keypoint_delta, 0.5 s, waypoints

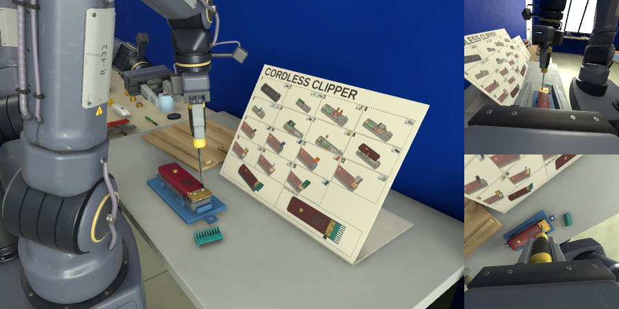R -75 276 683, 0 100 0, 13 0 -99, 29. L -160 254 823, 55 26 -79, -82 0 -57, 42. Base. Camera 469, -1 44 90, 100 3 0

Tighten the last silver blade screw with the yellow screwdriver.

R499502497530499473468499529 L500500500500500500500500500 B500500500
